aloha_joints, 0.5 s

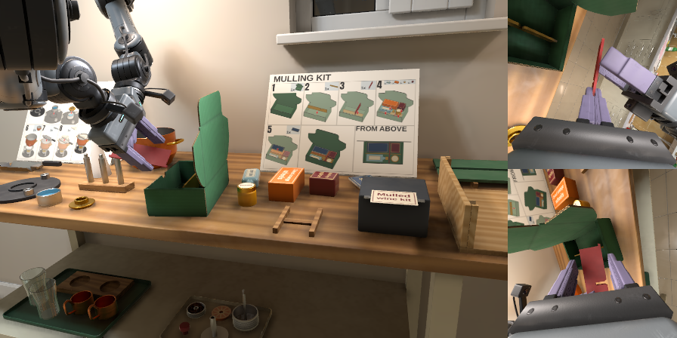R joints 3 28 -104 112 63 -41 -94, 155 22 155, 54 40 -74, -48 -57 -66, 56. L joints 26 58 -99 120 -17 -11 -82, 112 69 163, -14 -71 -69, -22 -65 72, 3. Torso joints 782. Base. Camera 137 -738 336, 28 91 -30, 95 -31 -6
[0.457, 1.007, -1.736, 2.098, -0.292, -0.193, -1.432, 0.03, 0.050, 0.495, -1.822, 1.946, 1.091, -0.718, -1.646, 0.60, 0.782, 0.000, 0.000, 0.000]

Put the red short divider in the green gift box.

[0.455, 1.010, -1.736, 2.099, -0.285, -0.195, -1.443, 0.04, 0.009, 0.527, -1.848, 2.040, 1.192, -0.695, -1.763, 0.60, 0.782, 0.000, 0.000, 0.000]
